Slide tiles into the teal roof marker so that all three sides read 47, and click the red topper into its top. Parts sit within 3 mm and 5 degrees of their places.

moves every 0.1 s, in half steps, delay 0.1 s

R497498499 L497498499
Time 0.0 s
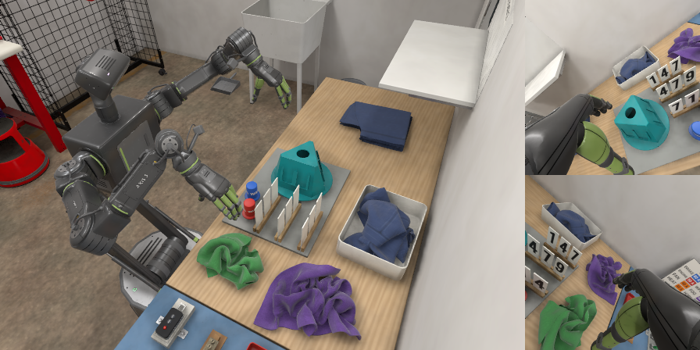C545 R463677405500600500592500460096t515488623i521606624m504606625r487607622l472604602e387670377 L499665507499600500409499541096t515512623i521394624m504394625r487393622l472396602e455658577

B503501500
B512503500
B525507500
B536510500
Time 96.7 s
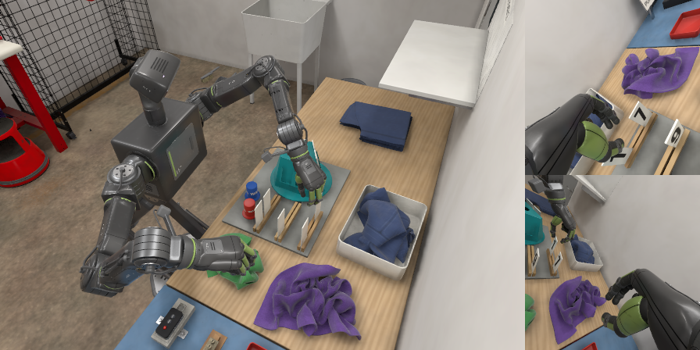C545 R478671353525596507592474527021t515529624i523565625m506565625r490540566l478540559e395684357 L525708429501600504433498574024t515472625i524434626m507434625r490460566l478461559e496644517

L489524447494450501500e486526420
L492516466496466500500e489522443
L496508484497480499500e493514468
Le495504487
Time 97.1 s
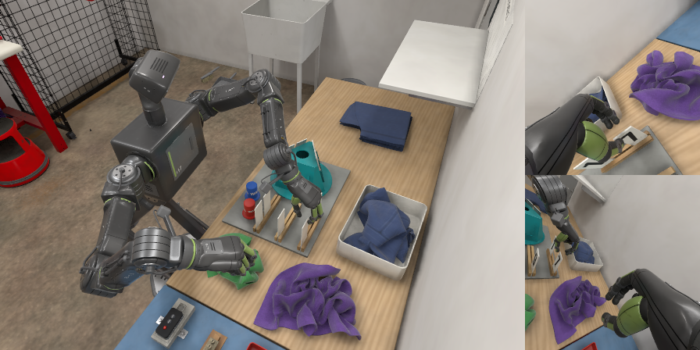C545 R478671353525596508593474527021t515529624i523565625m506565625r490540566l478540559e395684357 L523713418500600501413499549024t515472625i524434626m507434625r490460566l478461559e494648505

hold
hold
L499512503500502500500
L499528503t500495500i500506500m500504501
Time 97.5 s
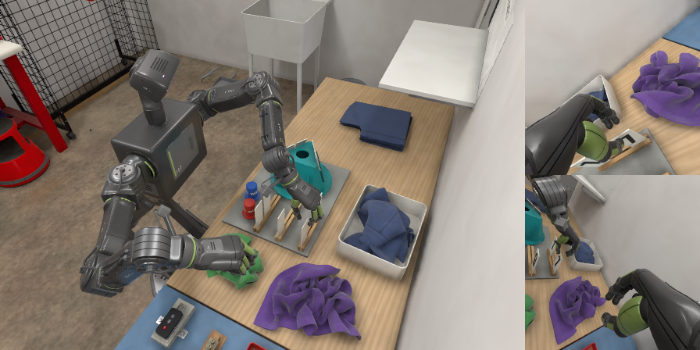C545 R478671354525596507592473527021t515529624i523565625m506565625r490540566l478540559e394684357 L523713418500600500412500548024t515472625i524434626m507434625r490460566l478461559e494648505

L499536503498502501500
L499532503t500495500i500506500m500505500
L500518504500502500500t500495500i500506500m500506500
L499504503t500495500i500506500m500506500
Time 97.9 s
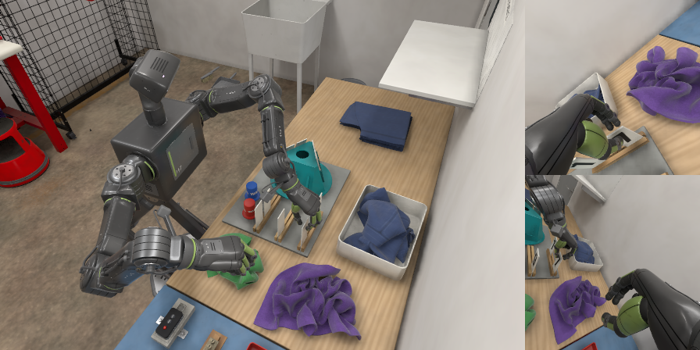C545 R478671353525596508593474527021t515529624i523565625m506565625r490540566l478540559e394684357 L523721418500600500413500549014t515467625i524440626m507438626r490460566l478461559e495651504

Lt500495500i500506500m500506500
Lt500495500i500507500m500506500
Lt500495500m500506500
Lt500498499i500503499m500503499
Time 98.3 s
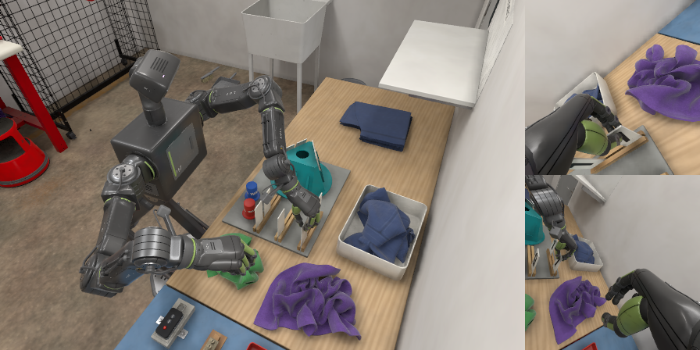C545 R478671353525596507592473527021t515529624i523565625m506565625r490540566l478540559e394684357 L523721418500600500413500549002t515463625i524446627m507446626r490460566l478461559e495651504

Lt502481492i497510495m499508495r500500499l500500499
Lt504464481i495518491m498515490r500500497l500500497
L500498504t507453469i494522487m498520487l501500497
L500498504r500500497
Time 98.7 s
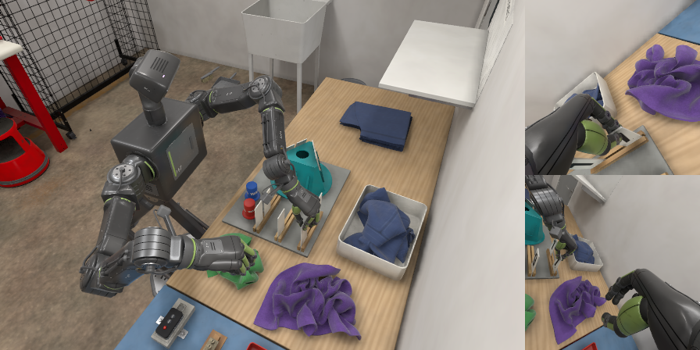C545 R478671353525596508592474527021t515529624i523565625m506565625r490540566l478540559e394684357 L523721417500600500413500549000t515461624i523449626m506449624r490460564l478461557e495651504

Lt508454470i494525486m498520487r500500497l501499498
Lt508455471l501499498
Lr500500497l500500498
Lr500500497l500500498
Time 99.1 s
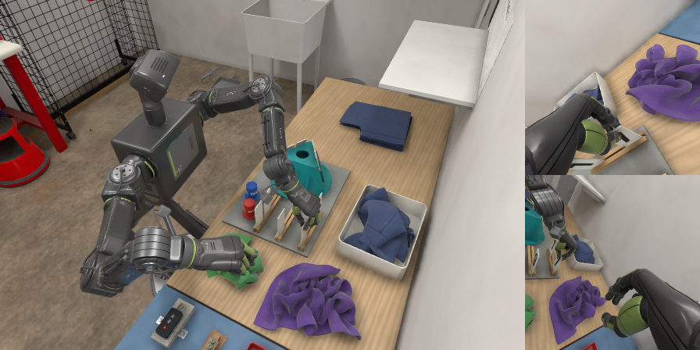C545 R478671354525596507592473527021t515529624i523565625m506565625r490540566l478540559e394684357 L523721418500600500413500549000t515460624i524448626m506448624r491460561l479460554e496652504

L499490503
L497474504r499499498l500499498
L499456512498494501500
L501446524499486503500e488470511
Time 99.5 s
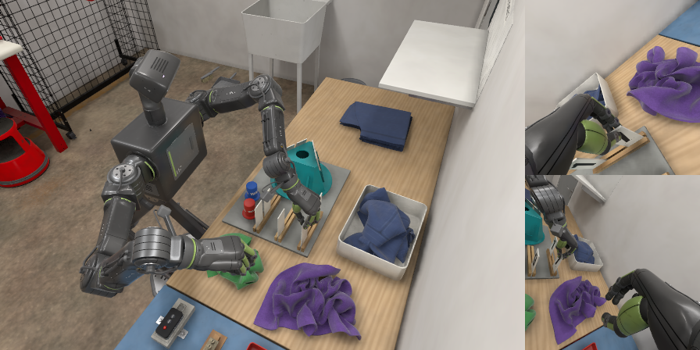C545 R478671353525596508592474527021t515529624i523565625m506565625r490540566l478540559e394684357 L523717418500600500412500548000t515460624i524448626m506448624r490459558l479459552e495650506

L500438545498470505500r500499499l500499499
L499430565496452506500
L500432585493438508500
L502440597493434508500r500499499e483452547
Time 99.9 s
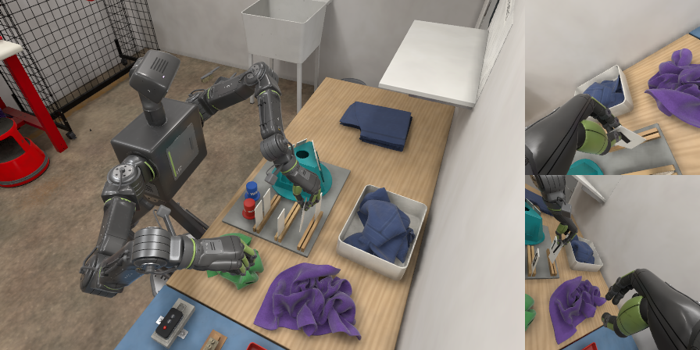C545 R478671353525596508592473527021t515529624i523565625m506565625r490540566l478540559e395684357 L524703430496600496402497518000t515460624i524448626m507448625r490459557l478458551e492640513

L503450604493434508500e483456551
L503460608492432506500e496474558
L502468611490432507500e504488565
L503470613489434505500
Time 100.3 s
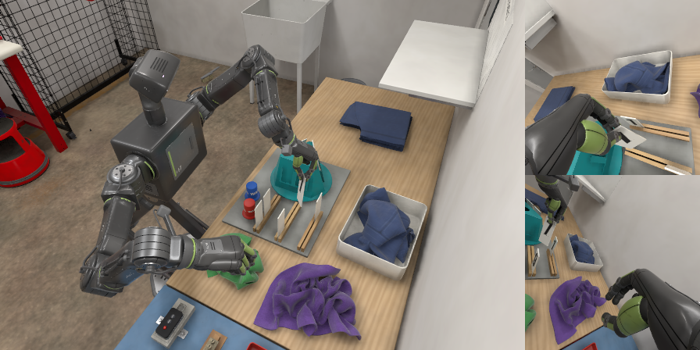C545 R478671353525596508592473527021t515529624i523565625m506565625r490540566l478540559e395684357 L524694455496599486407491464000t515460624i524448626m507448625r490458556l478458551e490633526

L503472613490434503500
L501474614492434502500
L502480606492434502500
L505488598491436500500e486490552
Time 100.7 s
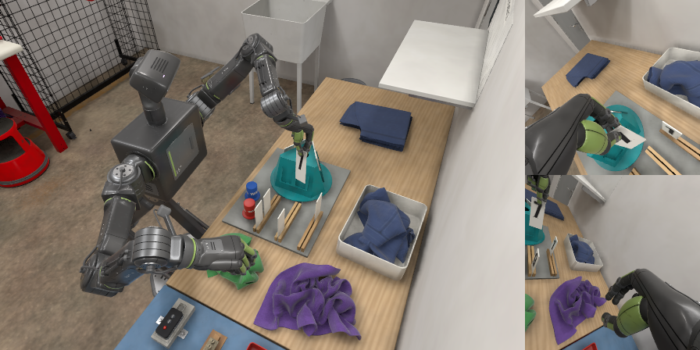C545 R478671354525596508592473527021t515529624i523565625m506565625r490540566l478540559e395684357 L525689475502598479430486429000t515460624i524448626m507448625r490458556l478458551e488630541

L507500580491446500500e490494539
L509512554495460498500
L507514528497476499500
L504508512
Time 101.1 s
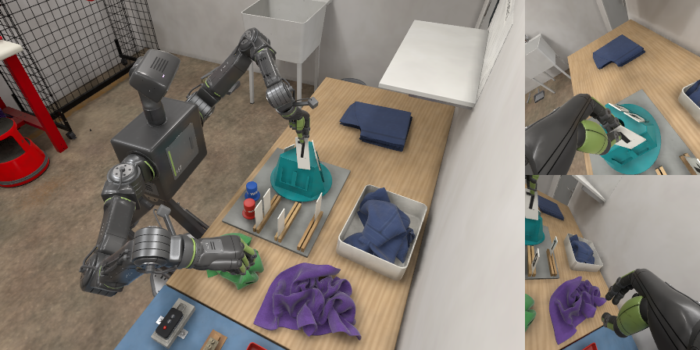C545 R478671354525596507592473527021t515529624i523565625m506565625r490540566l478540559e395684357 L527691487510597476456483412000t515460624i524448626m507448625r490458556l478458551e487630547

hold
hold
hold
L500502504499500503500
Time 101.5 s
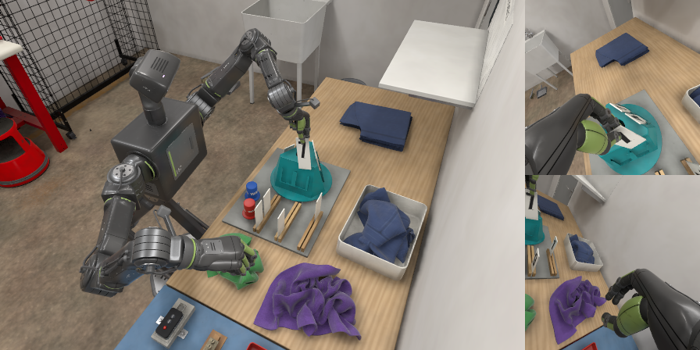C545 R478671353525596508592473527021t515529624i523565625m506565625r490540566l478540559e395684357 L527691487510597476456483412000t515460624i524448626m507448625r490458556l478458551e487630547

L502508504498500505500
L503512505498502505500
L501512506500502504500
L501510506
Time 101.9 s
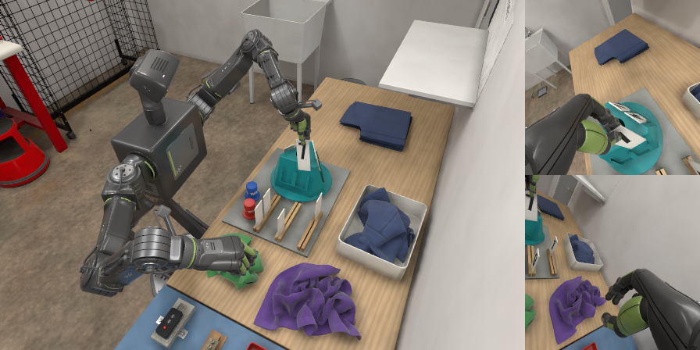C545 R478671353525596507593474527021t515529624i523565625m506565625r490540566l478540559e395684357 L527693487506597476456481412000t515460624i524448626m507448625r490458556l478458551e489632548

L500510504
L499510503
L496510502
L491510505
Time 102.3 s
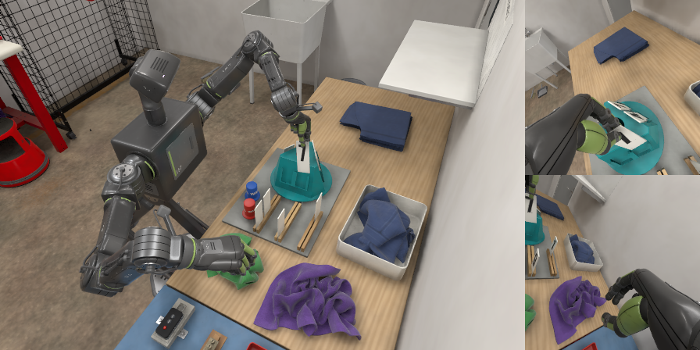C545 R478671353525596507592473527021t515529624i523565625m506565625r490540566l478540559e395684357 L527696487506597476456481412000t515460624i524448626m507448625r490458556l478458551e490632548

L489510505
L501510497504502507500m498520488r500499499
L513510491507504514500
L512508494
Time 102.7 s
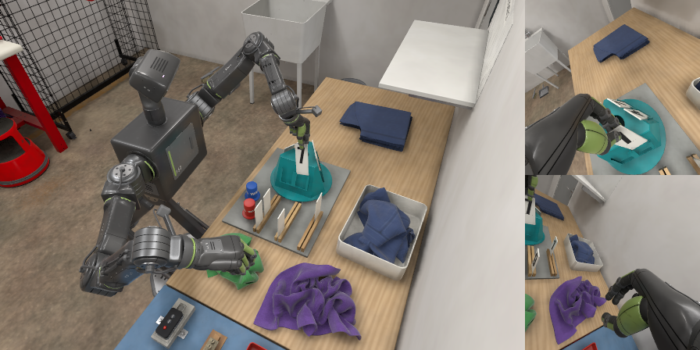C545 R478671354525596507592473527021t515529624i523565625m506565625r490540566l478540559e395684357 L527698486501598478455481412000t515460624i524448626m506448625r490457556l478458551e491634545

hold
Lt507456471i492526485m498521487
hold
hold
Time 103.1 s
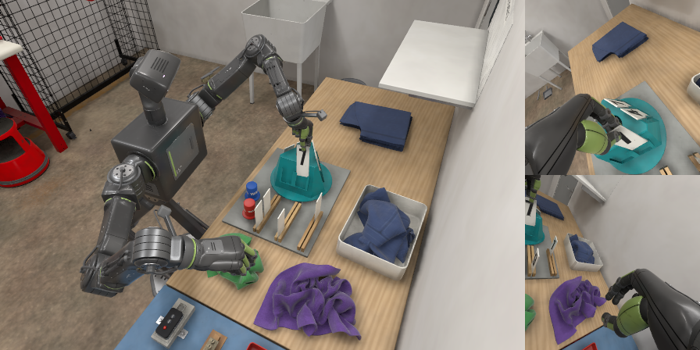C545 R478671354525596507592473527021t515529624i523565625m506565625r490540566l478540559e394684357 L528699486500598479455481413000t515460624i524448626m506448625r490457556l478458551e492634545

hold
L504502498500500504500
L506508495502502508500
L512518492504504512500
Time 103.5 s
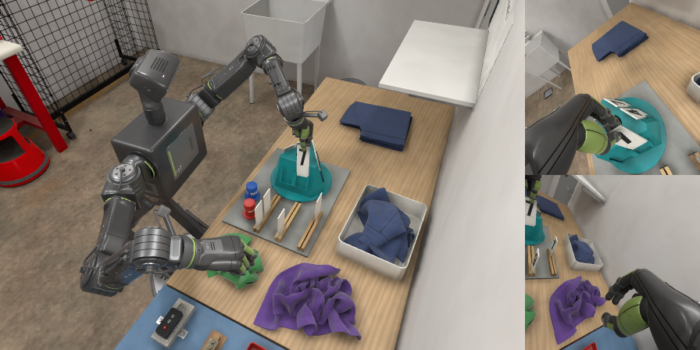C545 R478671353525596507592473527021t515529624i523565625m506565625r490540566l478540559e395684357 L529700485497598480455480413000t515460624i524448626m507448625r490457556l478458551e493635543

L512526489505504513500
L508532489502502513500
L502536490e511514481
L497530495499500503500
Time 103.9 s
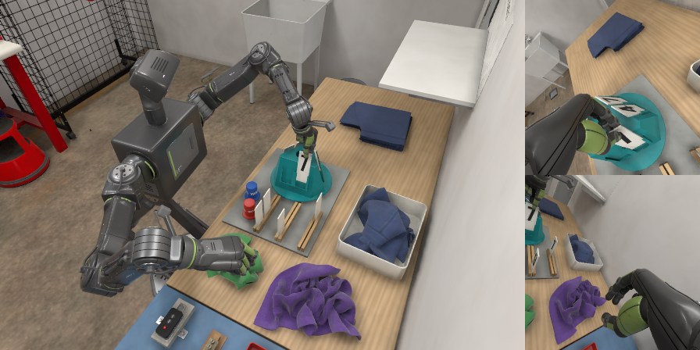C545 R478671353525596508593474527021t515529624i523565625m506565625r490540566l478540559e395684357 L530707483488598482456478413000t515460624i524448626m507448625r490457556l478458551e496639539

L495522498t505465481i494520490m498516491
L497512499t501487495i498507497m499506497
L498506501t500501500i500499500m500499500
Lt500503500i500497500m500497500
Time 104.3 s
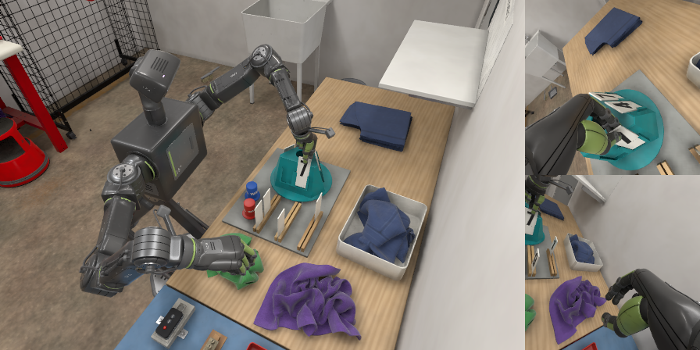C545 R478671354525596507592473527021t515529624i523565625m506565625r490540566l478540559e394684357 L530710482488598482456478413000t515461624i524447626m506447625r490457556l478458551e497640537

Lt500504500i500495500m500495500
Lt500508500i500488500m500491500r500502504l501502502
Li500492499r500501504l501503503
Lt500503500m500496500r500502507l501502506
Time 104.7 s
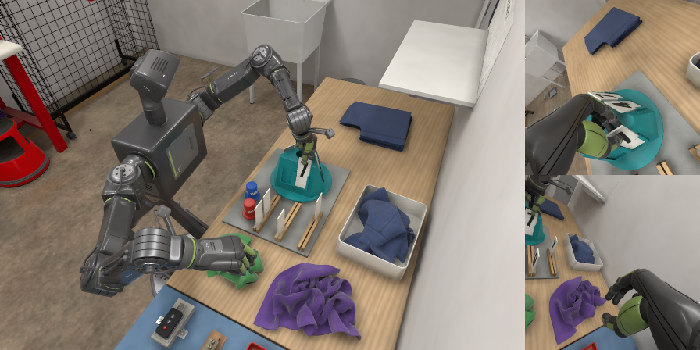C545 R478671353525596507592473527021t515529624i523565625m506565625r490540566l478540559e394684357 L530710482488598482456478413015t515468624i524438626m507439625r490459559l479460553e497640538

L499496503498502501500t500504500i499495500m500495500l500501505
L501482506500504500500r500500504
L501466506502510499500r500500502l500500503
L491454496503524496500t500502500i500499500r500500502
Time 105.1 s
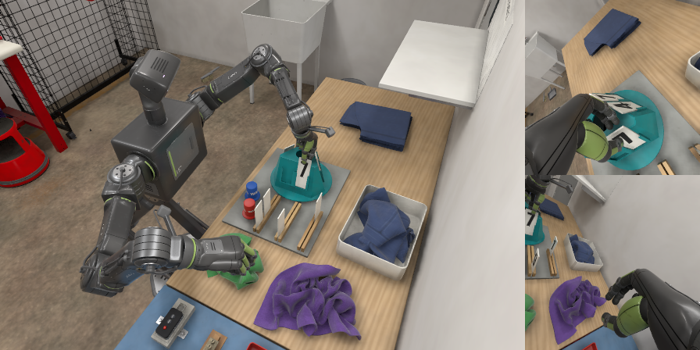C545 R478671354525596508592474527021t515529624i523565625m506565625r490540566l478540559e395684357 L530707482487598482452478415023t515472624i523434625m507434625r490459564l479461558e496639539

L475454481503538496500
L452468457506552495500r500500502
L433486433507564492500e481478467
L422496421504570491500e482478460
